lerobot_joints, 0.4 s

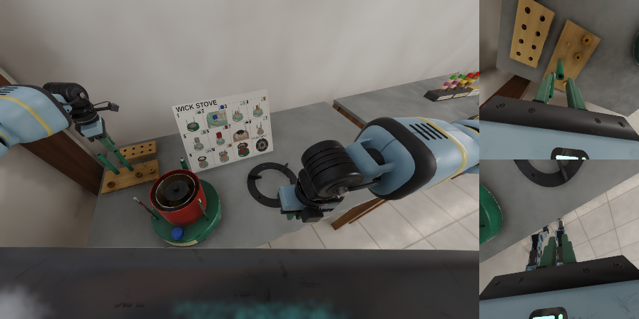R joints 108 41 -99 139 -96 83 -86, 295 -141 202, 2 1 -100, 6 -100 -1, 12. L joints 100 49 -91 51 -90 83 -56, 576 507 171, 0 0 -100, -85 -53 0, 28. Torso joints 481. Base. Camera 137 1 618, 64 0 -77, 1 -100 0
{"right_j1.pos": 108.2, "right_j2.pos": 41.3, "right_j3.pos": -99.3, "right_j4.pos": 138.9, "right_j5.pos": -95.9, "right_j6.pos": 83.3, "right_j7.pos": -85.6, "right_grip.pos": 11, "left_j1.pos": 99.8, "left_j2.pos": 49.5, "left_j3.pos": -90.7, "left_j4.pos": 51.1, "left_j5.pos": -89.9, "left_j6.pos": 83.3, "left_j7.pos": -56.3, "left_grip.pos": 26, "t1.pos": 480.7, "forward.pos": 0.0, "left.pos": 0.0, "turn_left.pos": 0.0}

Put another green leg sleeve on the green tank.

{"right_j1.pos": 108.2, "right_j2.pos": 41.3, "right_j3.pos": -99.3, "right_j4.pos": 139.0, "right_j5.pos": -95.9, "right_j6.pos": 83.3, "right_j7.pos": -85.6, "right_grip.pos": 11, "left_j1.pos": 97.9, "left_j2.pos": 49.3, "left_j3.pos": -90.7, "left_j4.pos": 50.8, "left_j5.pos": -89.9, "left_j6.pos": 81.3, "left_j7.pos": -56.4, "left_grip.pos": 26, "t1.pos": 480.7, "forward.pos": 0.0, "left.pos": 0.0, "turn_left.pos": 0.0}
